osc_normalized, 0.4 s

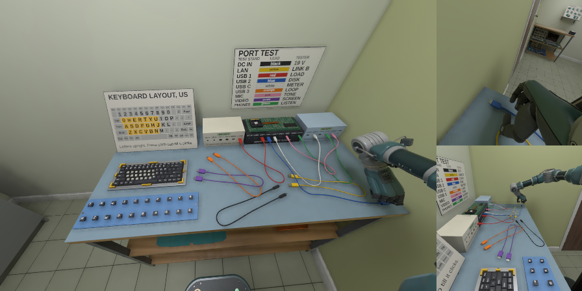R 350 -641 51, 3 -40 -92, -100 -4 -1, 14, tips 17 26 107, 17 68 108, 6 43 74, -10 40 66, -21 39 60. Base. Head -4 45. Camera 134 -12 572, 70 -5 -71, -7 -100 0

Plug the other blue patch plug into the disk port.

[-0.031, -0.044, -0.057, -0.004, 0.022, -0.036, 0.70, 0.000, 0.000, 0.000, 0.000, 0.000, 0.000, 0.000, 0.000, 0.000, 0.000, 0.000, 0.000, 0.000, 0.000, 0.000, 0.000, 0.000, 0.000, 0.000, 0.000]
